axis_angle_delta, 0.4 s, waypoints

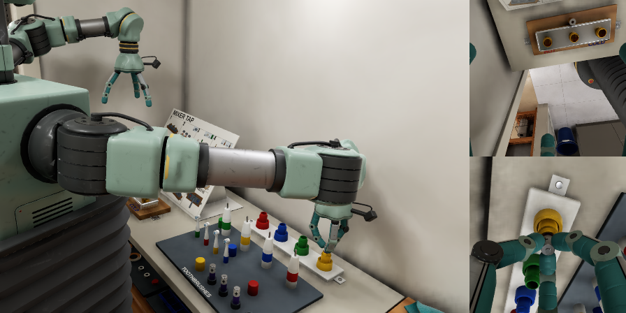R 547 -457 78, 0 -2 -100, -83 56 -1, 9, tips 0 -12 146, 11 6 146, -11 6 145. L 576 271 338, 0 0 -100, 0 -100 0, 142, tips 0 82 147, 71 -41 147, -71 -41 147. Base. Camera -285 -644 593, 81 47 -34, 52 -85 7

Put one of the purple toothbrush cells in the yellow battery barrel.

right position: -0.1 0.0 -0.8; rotation: -0.14 -0.59 -0.79 0.1; gripper: 0.0; thumb: 0.0 0.9 -0.4; index: -1.1 -0.6 -0.6; middle: 1.1 -0.6 -0.6
left position: 0.0 0.0 0.0; rotation: -0.90 0.44 0.07 0.1
base: 0.0 0.0 0.0
